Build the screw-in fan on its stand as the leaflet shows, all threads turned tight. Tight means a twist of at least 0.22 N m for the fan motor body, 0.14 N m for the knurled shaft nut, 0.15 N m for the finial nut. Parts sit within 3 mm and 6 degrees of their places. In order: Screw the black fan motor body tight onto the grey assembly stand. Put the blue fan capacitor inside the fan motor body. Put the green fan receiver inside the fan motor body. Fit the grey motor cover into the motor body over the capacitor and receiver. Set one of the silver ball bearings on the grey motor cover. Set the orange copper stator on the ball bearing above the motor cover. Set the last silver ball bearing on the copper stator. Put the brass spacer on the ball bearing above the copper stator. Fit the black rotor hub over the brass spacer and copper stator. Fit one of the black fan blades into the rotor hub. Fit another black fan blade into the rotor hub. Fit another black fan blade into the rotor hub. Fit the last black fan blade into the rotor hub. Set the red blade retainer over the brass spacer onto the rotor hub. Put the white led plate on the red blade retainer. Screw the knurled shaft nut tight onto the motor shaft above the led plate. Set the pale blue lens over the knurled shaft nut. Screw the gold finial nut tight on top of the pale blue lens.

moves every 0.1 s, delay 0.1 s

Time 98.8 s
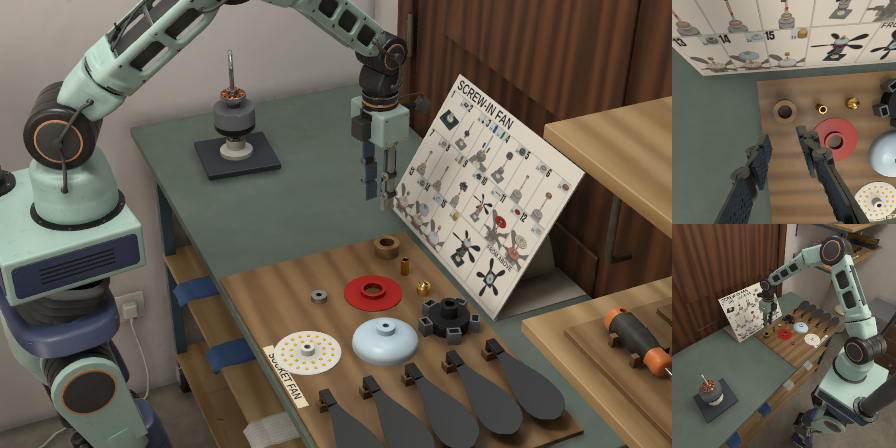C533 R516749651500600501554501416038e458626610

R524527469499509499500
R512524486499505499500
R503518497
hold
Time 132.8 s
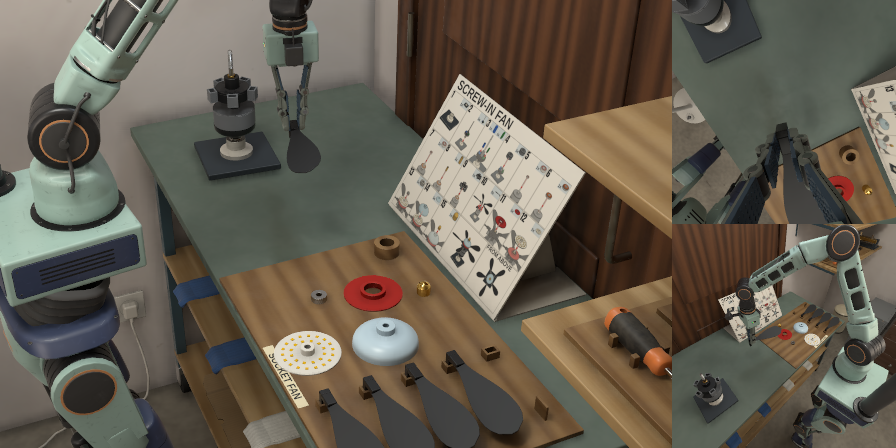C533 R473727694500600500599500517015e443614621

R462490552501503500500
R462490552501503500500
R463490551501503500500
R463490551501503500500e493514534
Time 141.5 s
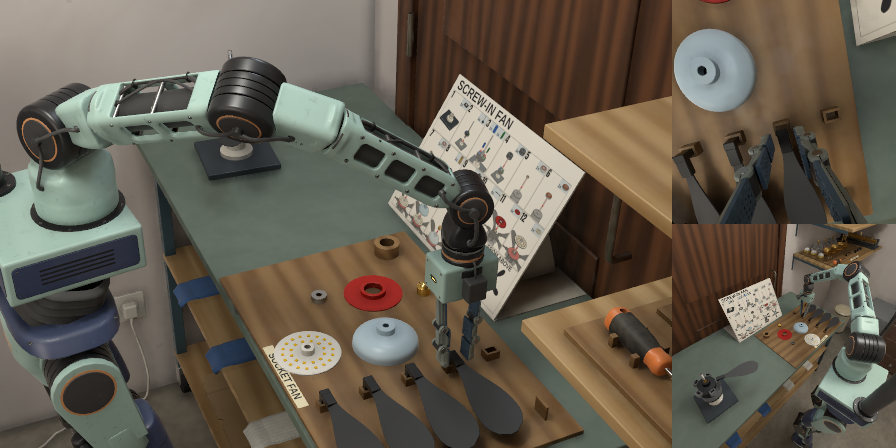C533 R542770569500600501592499540031e465656563

hold
hold
R500500500500500500469
hold
hold
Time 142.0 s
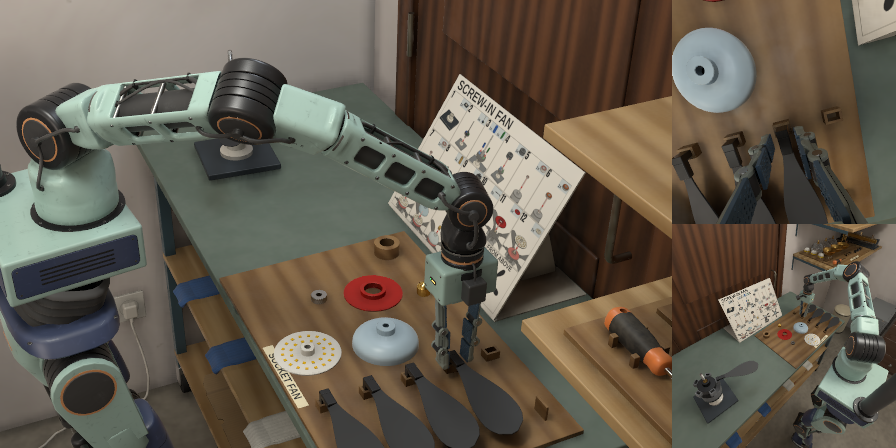C533 R542770569501600501592499540029e465656563

hold
hold
hold
hold
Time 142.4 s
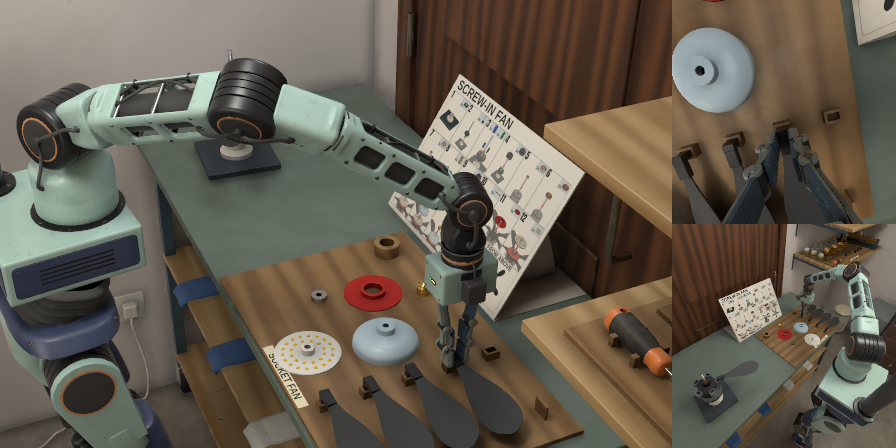C533 R542770569501600501592499540015e465656563

hold
R500491500
R500481500
R499469502
R496460507500499500500
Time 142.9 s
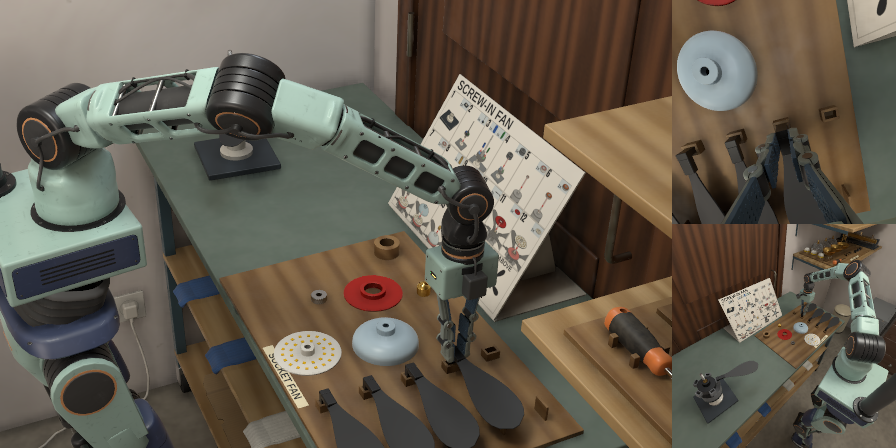C533 R542766569501600501592499540015e464654563

R489460520500497500500
R482467534500495501500e487470508
R477478546500493501500
R473486553500492501500
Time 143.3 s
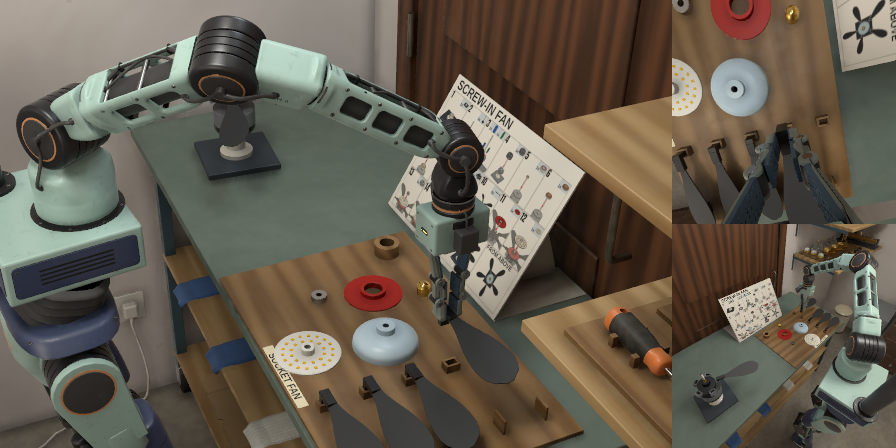C533 R537750578501600500590499544015e459641565

R471490557500491501500
R472490556500491501500
R472490556501492501500
R471490557501492501500e494485519
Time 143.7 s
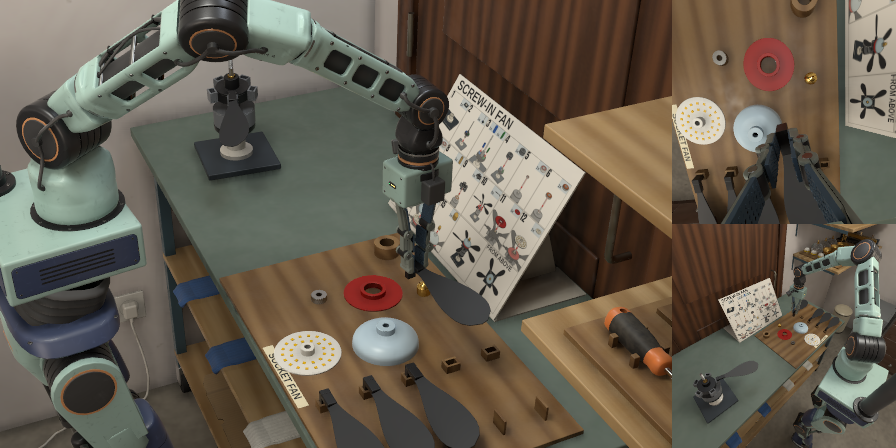C533 R525744602501600500583499555015e454629574

R472491555500491500500e495487519
R472491555500491500500
R472490556501492501500
R472490556501492501500
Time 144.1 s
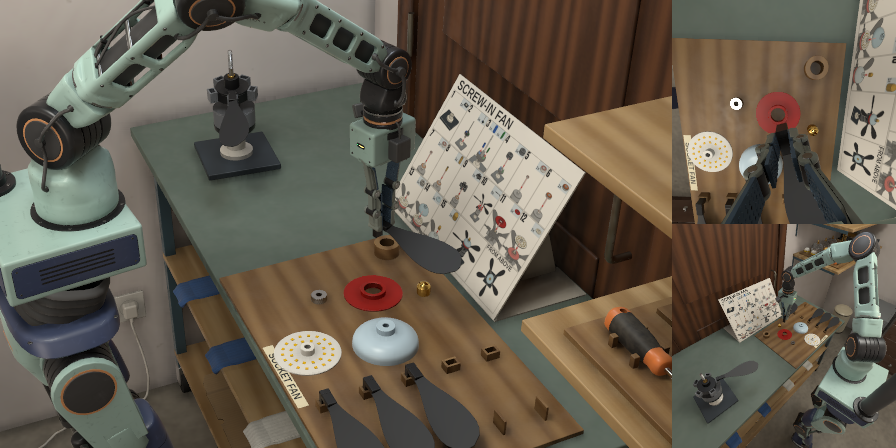C533 R513740627501600500575499566015e452622584

R473490557500492500500
R473490556500492500500
R472489557501491501500
R472490556501491501500
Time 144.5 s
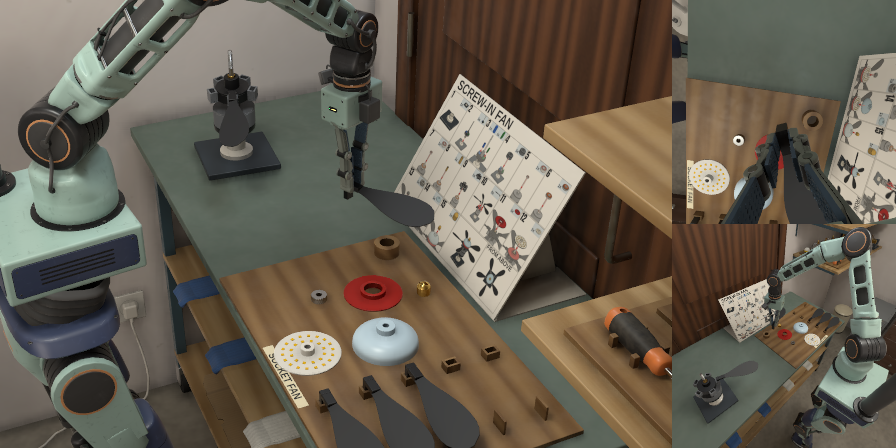C533 R500736653501600500567499574015e451619596

R472490556500491500500e502502527
R471490557500492500500e503504529
R472490557501492500500e503505531
R473490556501491500500e502506533
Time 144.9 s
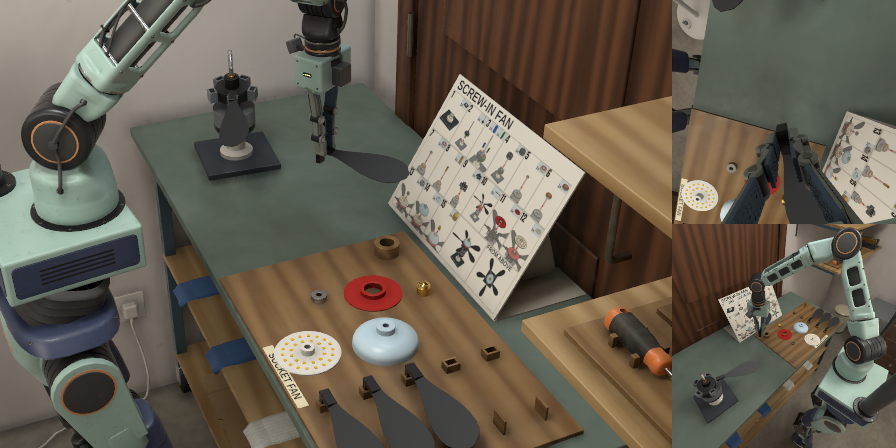C533 R488731678500600500556500583015e451619609

R472490557501491500500e501508535
R472490558501492500500e500511537
R472490557500492500500e499512538
R471490557500491500500e498514541
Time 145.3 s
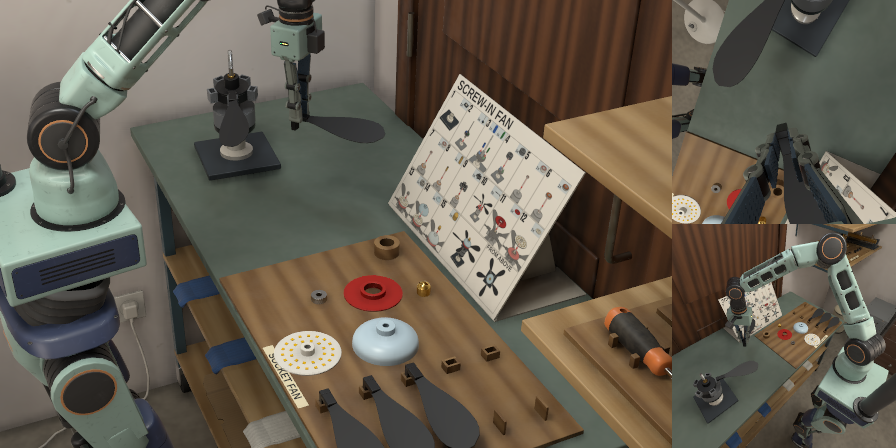C533 R476726703500600501545500589015e452623624

R472491556501491499500e495516541
R472490556501491500500
R472489557501492500500
R473491555501492500500
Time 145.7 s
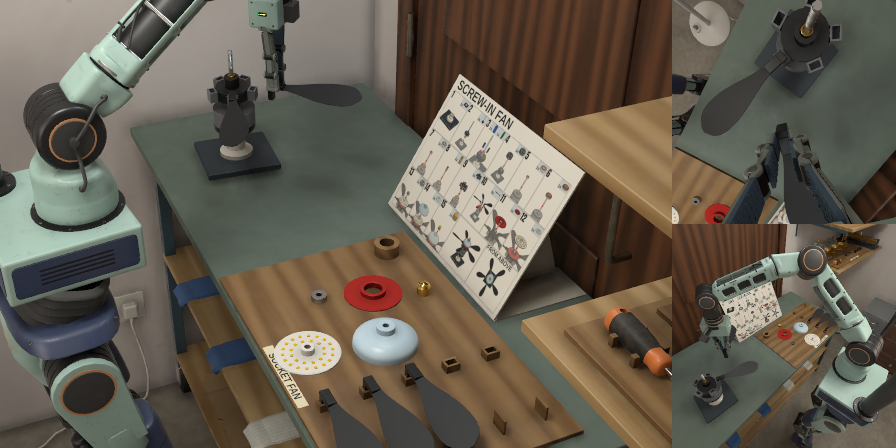C533 R463722728499600500532500595015e450631643

R479500542501494499500
R486509527501496499500
R494514514
R499515504
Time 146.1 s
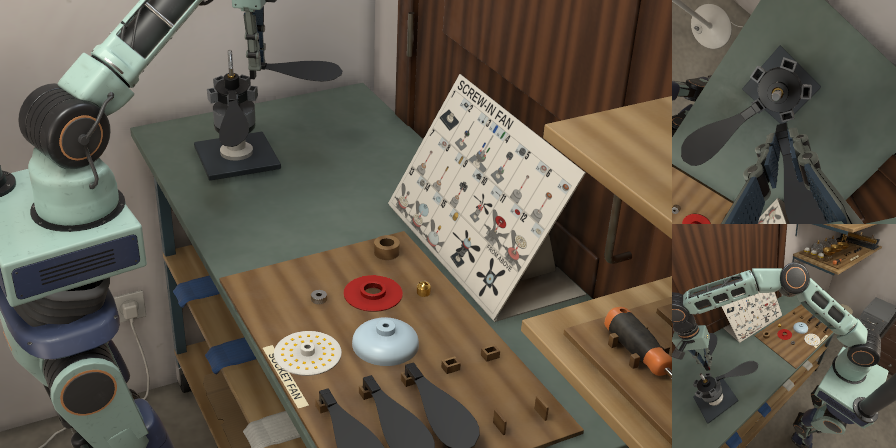C533 R453722747500600500523500597015e444639660

R501509500
hold
hold
hold
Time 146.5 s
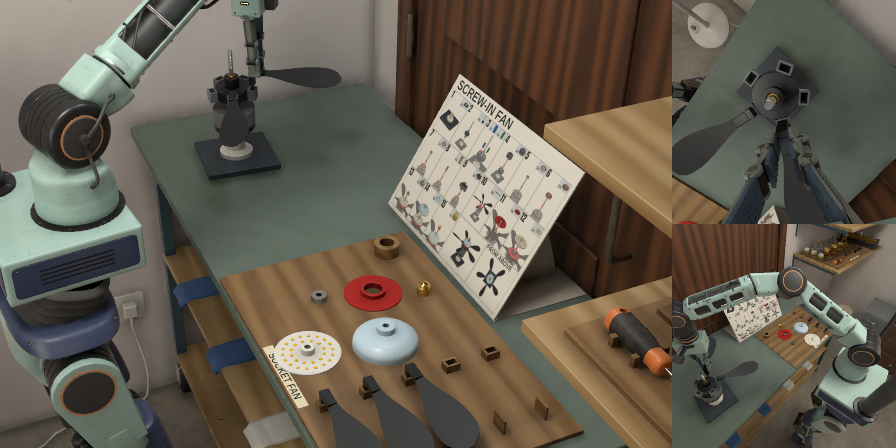C533 R453726748500600501523499597015e444641661

R500502500500499500500
R500504501501497500500
R500505501501497500500
R500505501500498500500
R500505501500499500500
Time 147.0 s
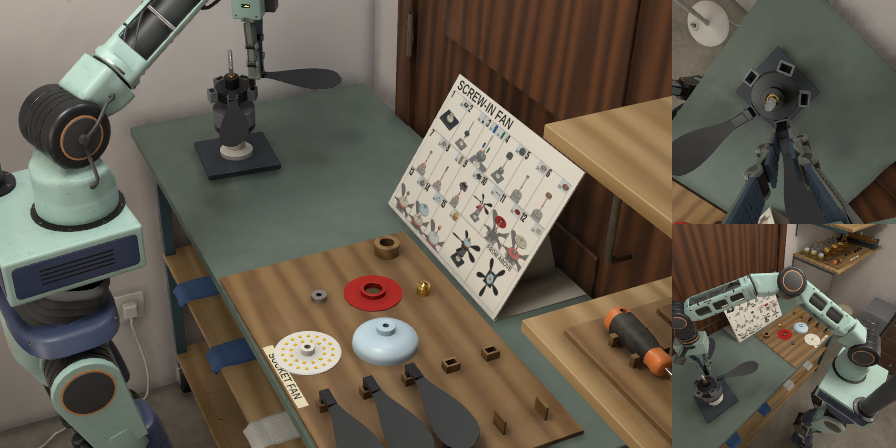C533 R453727748500600502520498598015e445641661

R500505500
R500505499
R500505500
R500506500500501500500
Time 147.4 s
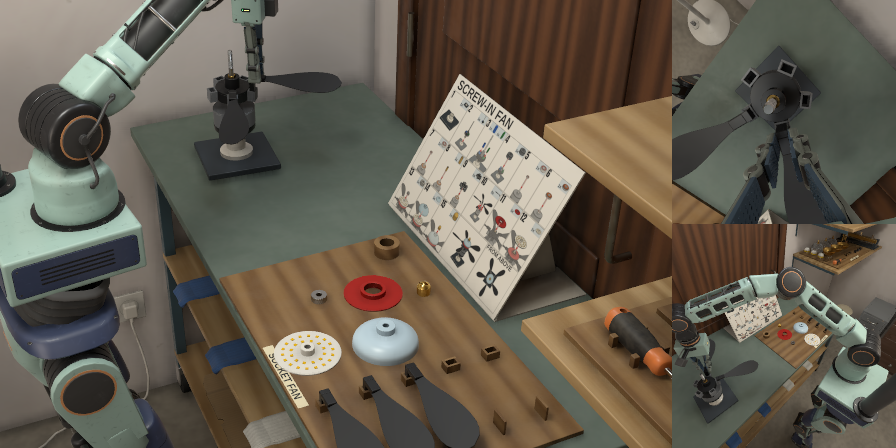C533 R453730748500600502519498598015e445642661

R500506499500502500500
R500505498500502500500
R500505499500502500500
R500506499
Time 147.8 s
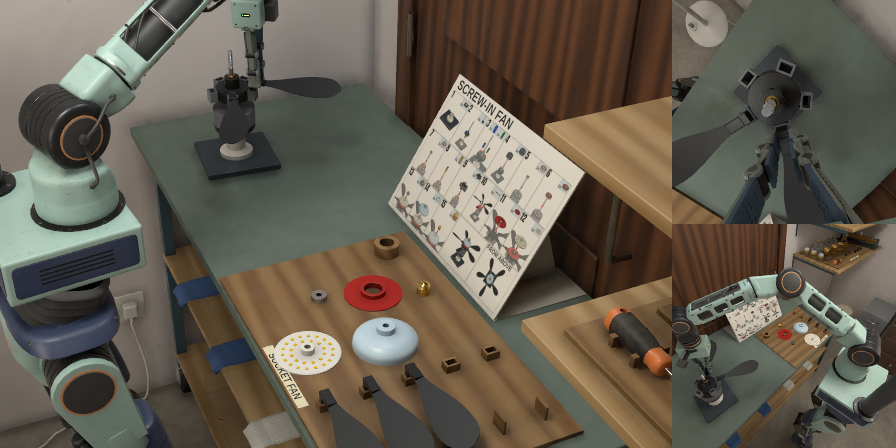C533 R453732748500600502521498598015e446643661

R500506500
R500505500
R500500500
hold
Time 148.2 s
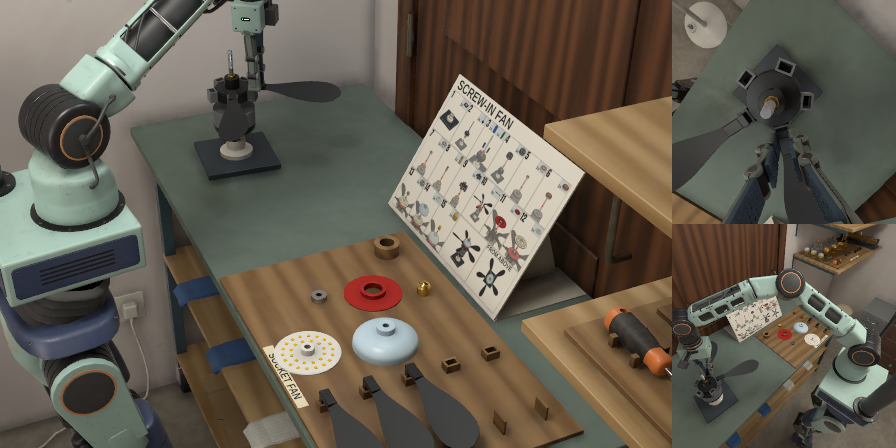C533 R453734748499600502522498597015e446643661

hold
hold
hold
hold
R500500500500500500516
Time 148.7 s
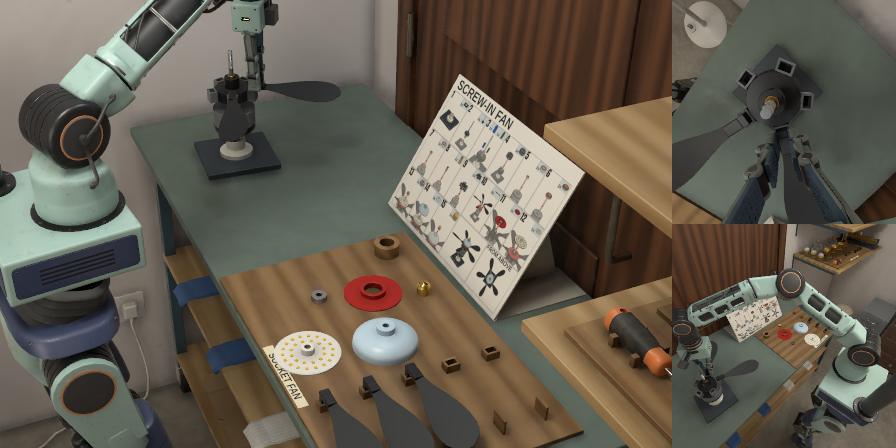C533 R453734748500600502523498597015e446643661

hold
hold
hold
R500499500
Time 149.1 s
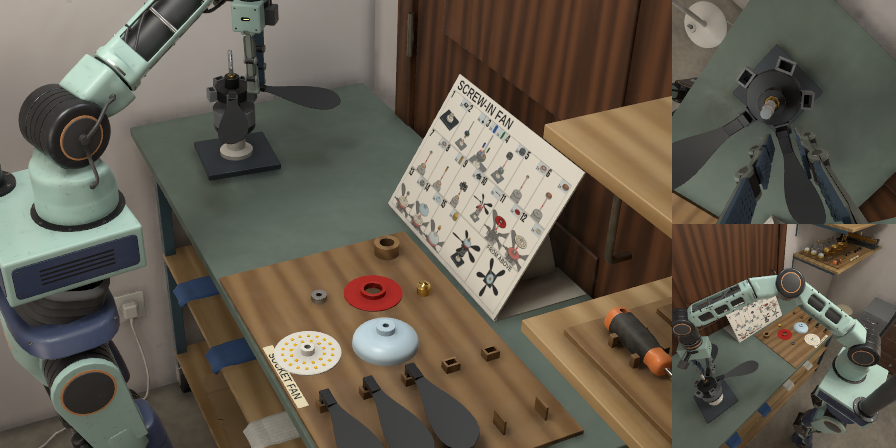C533 R453734748500600502523498597031e446643661

R500493500
R501485498500501500500
R505479486500503500500
R511480471500504500500
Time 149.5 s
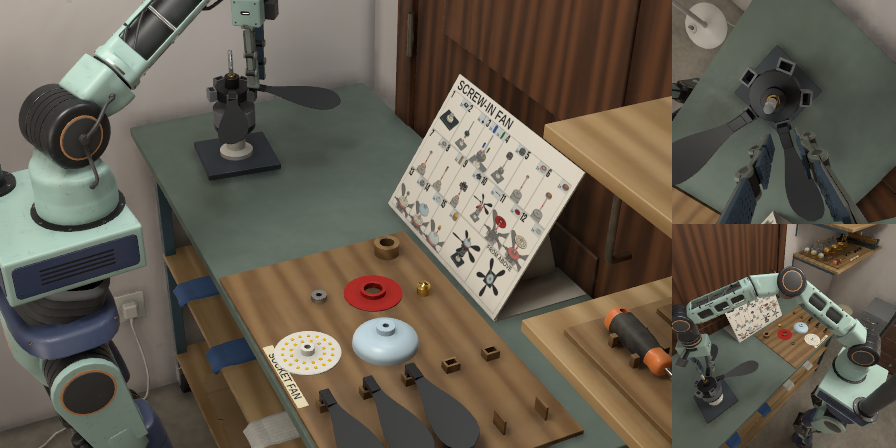C533 R453729747500600502524498597031e445642660

R518491456500506500500
R521504446500508500500
R523510442499508500500
R523510441499508501500e508482456
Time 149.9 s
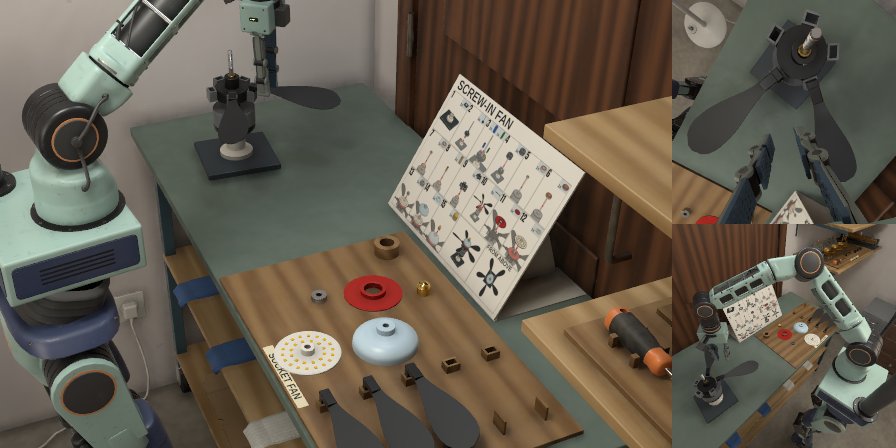C533 R461727726501600502533497594031e449630645

R523510441499509501500e506484457
R523509440499509500500e502484459
R522509442499508500500
R523510441499508501500
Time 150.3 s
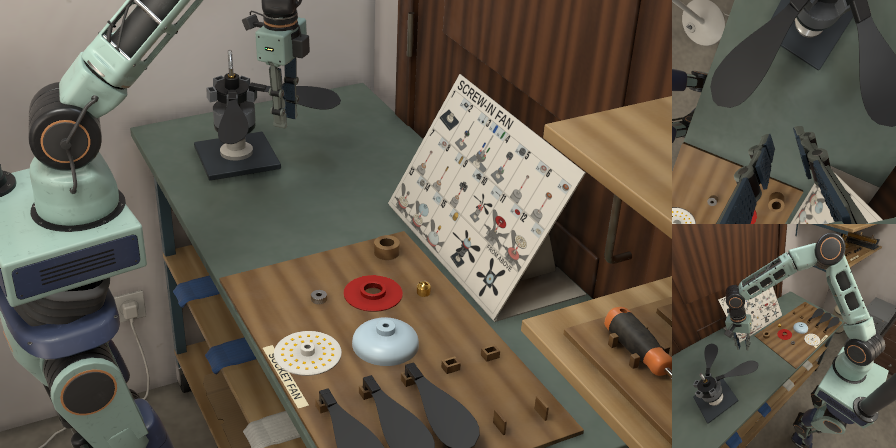C533 R471731700501600502545498589031e450622626

R523510441499509501500
R523509441499509500500
R522509442499508500500
R522510441499508500500
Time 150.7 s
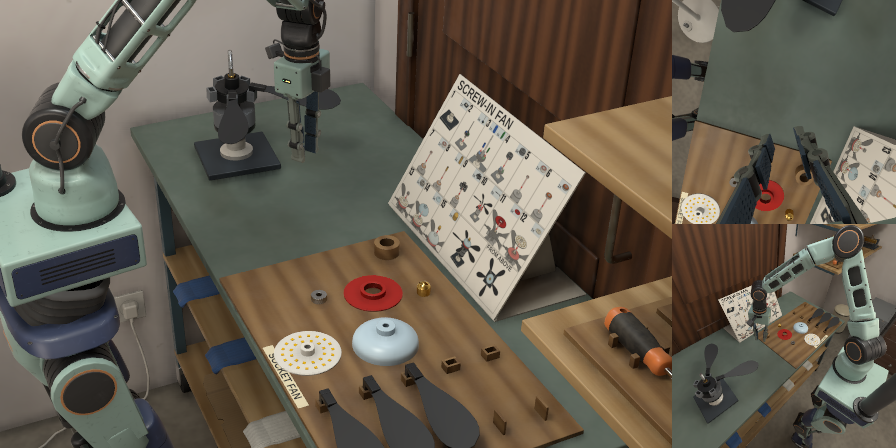C533 R481736674500600502557498582031e448617610

R523510442499508500500
R522509442500509500500e497501470
R522509442500509500500e498502470
R523510442499508500500e499503473
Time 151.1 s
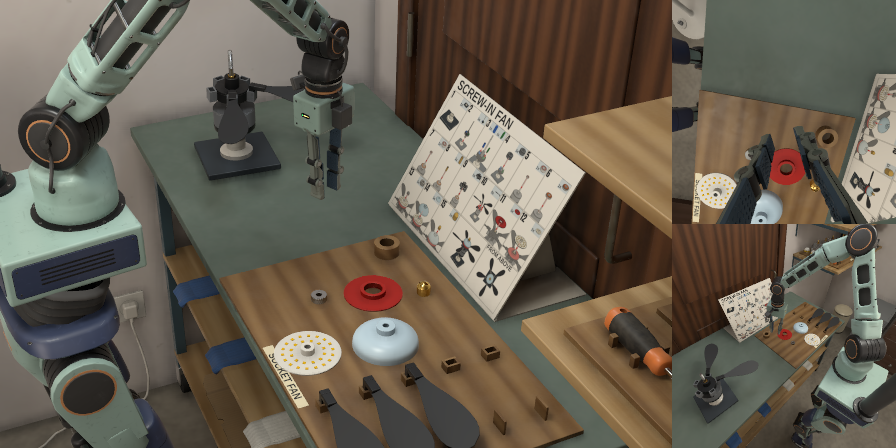C533 R491740648500600502567498574031e446615596

R523510441499508500500
R523510442499509500500
R523509442499509500500
R523510441499508500500
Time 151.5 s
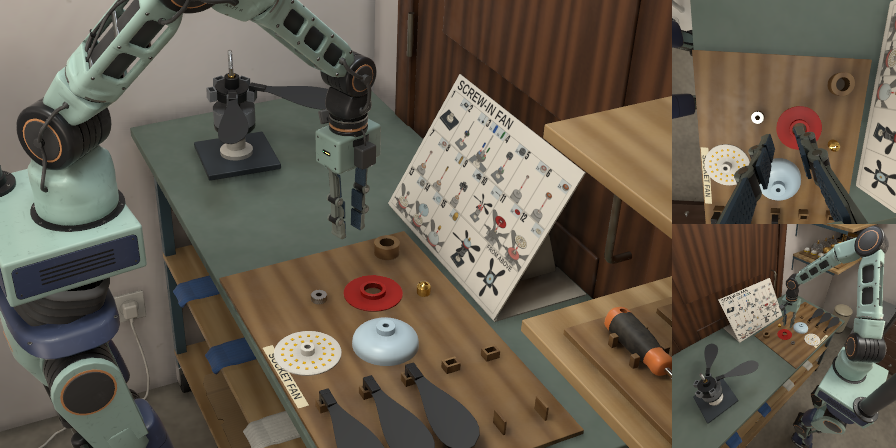C533 R501744622500600501576499565031e446617584

R523509442500508499500
R523509441500509499500
R522509442499509500500e503516474
R523510442499508500500
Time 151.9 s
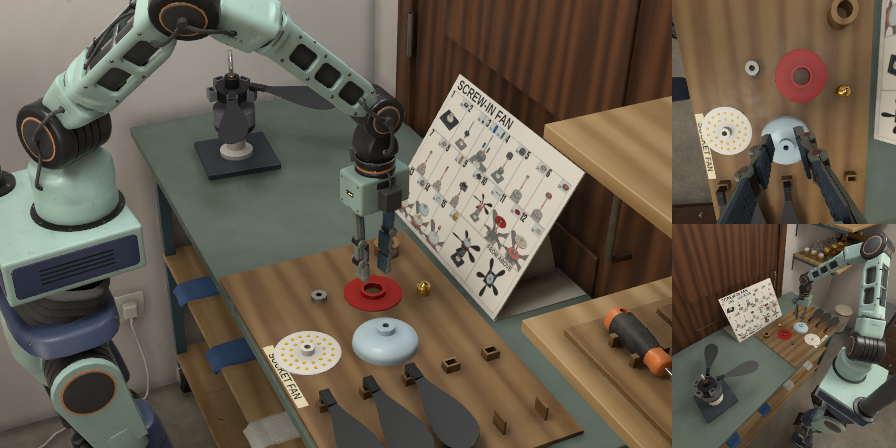C533 R511748596501600501584499554031e446622572

R523510442499508499500
R522510444499508499500
R520514450500508500500
R517519458500506500500
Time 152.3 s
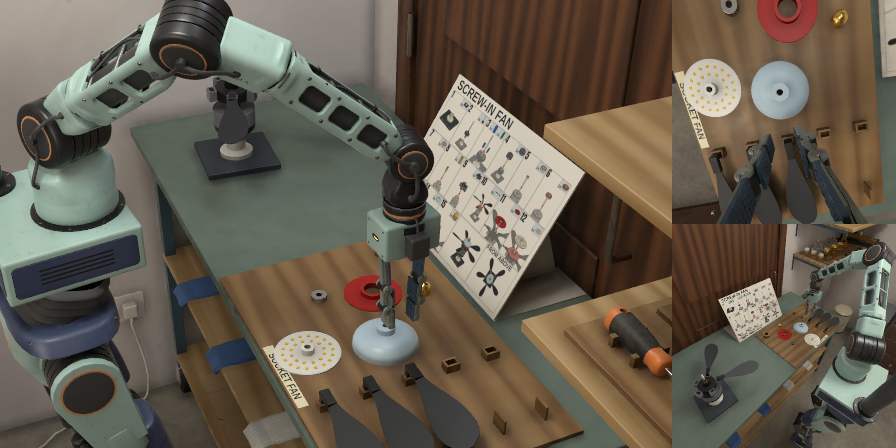C533 R521753571501600501590499544031e449631562

R511521474499503499500
R504518491499501499500
R500510501
R500504502
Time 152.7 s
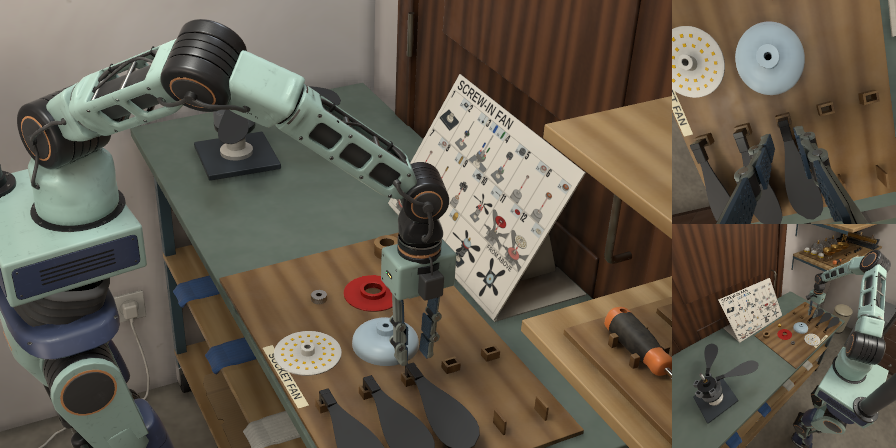C533 R525761561500600501592499539031e452640557

hold
hold
R500507501
R500515501
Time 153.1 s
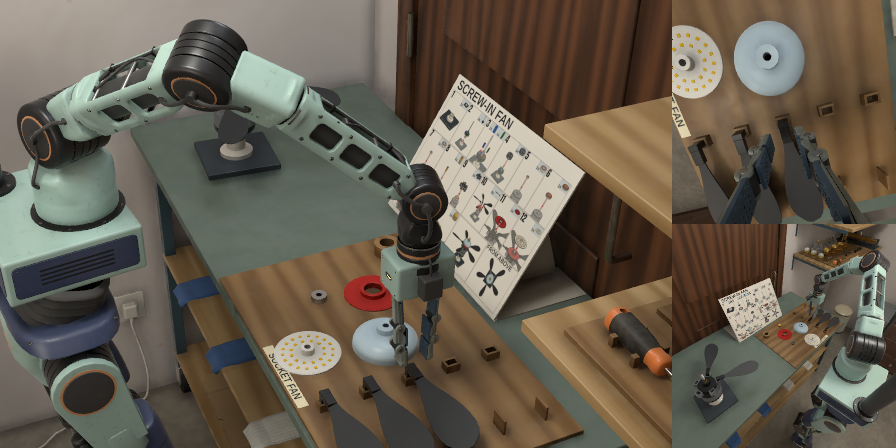C533 R525762561501600501592499539031e453640557

R501519501
R501517500
R500510500
R500503500
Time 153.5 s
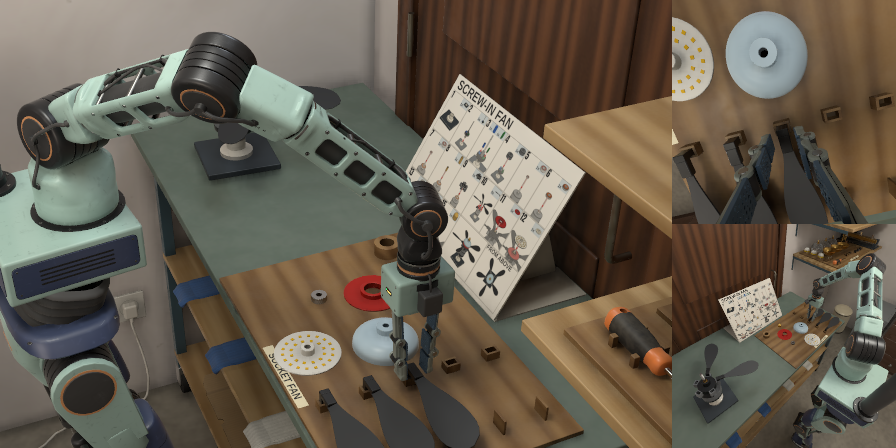C533 R525770562501600501592499539031e455645557

hold
hold
R500500500500500500469
hold
hold
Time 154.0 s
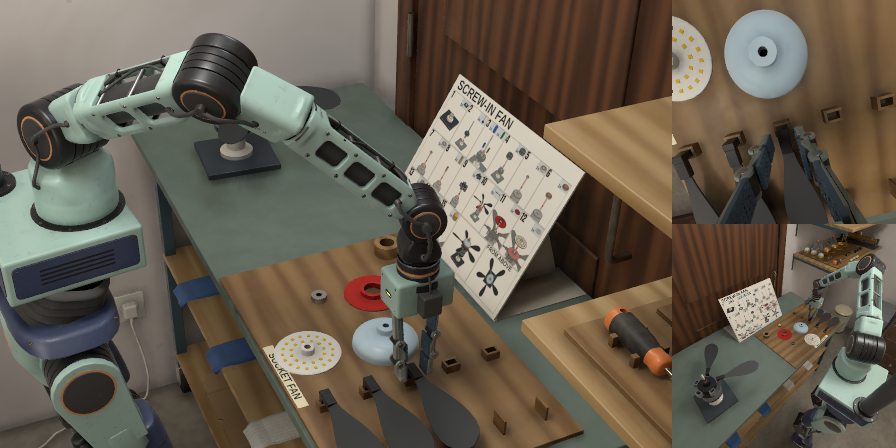C533 R525770562501600501592499539030e456645557

hold
hold
hold
hold
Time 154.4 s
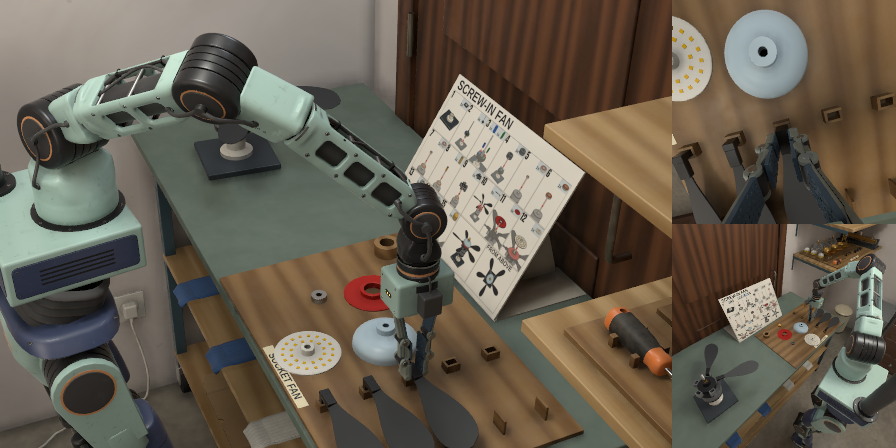C533 R525770562501600501592499540015e456645557

hold
R500492500
R500482500
R500470501
R499461503500501500500e486479502
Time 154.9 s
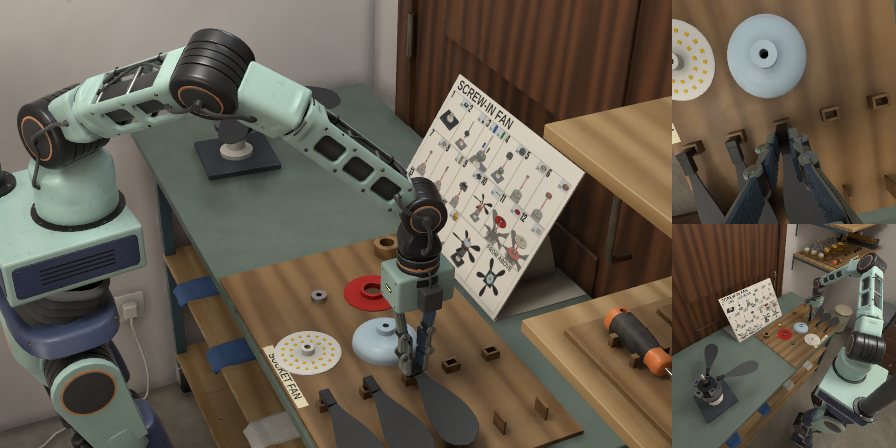C533 R525766562501600501592499539015e454643557

R495456509500503500500e483474506
R489458518500505501500e483471512
R483465532500507501500e484469518
R477475542500510501500
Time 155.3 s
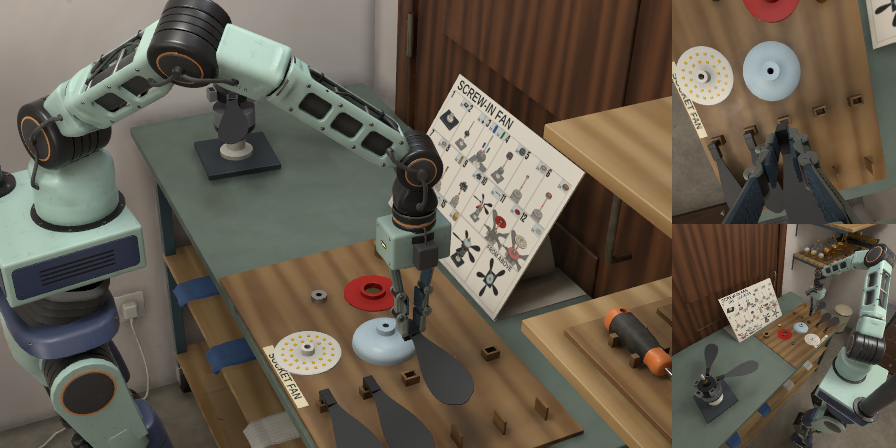C533 R523748566501600500593498536015e447631560

R473483549500512501500
R471488554500513501500
R470491555500514500500
R471491554500514500500
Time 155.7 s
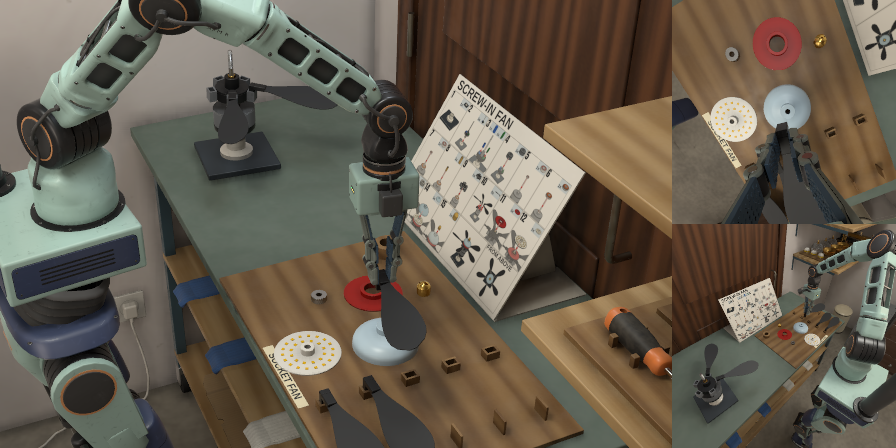C533 R511739587501600500598499519015e441618572

R470491555500514501500
R471491555501513501500
R472491554501513500500
R471490553500513501500e488489524
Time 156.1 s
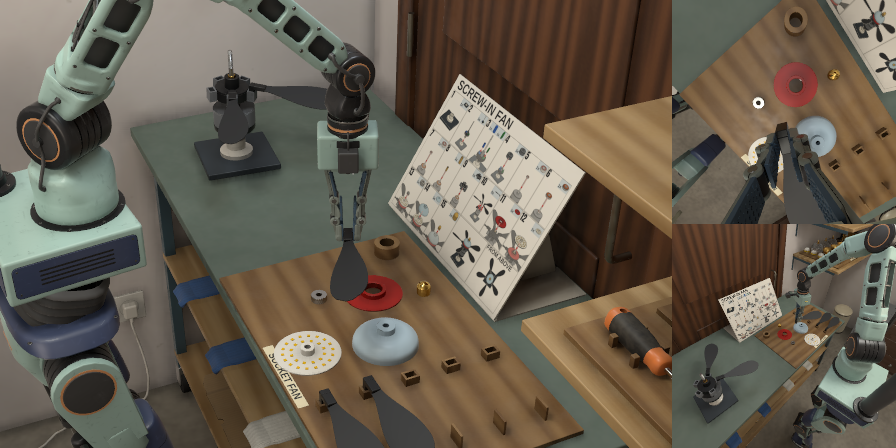C533 R498735612501600499600499498015e435609587

R470491554500514501500
R471491554501514500500
R472491555501513500500
R472491554500513501500
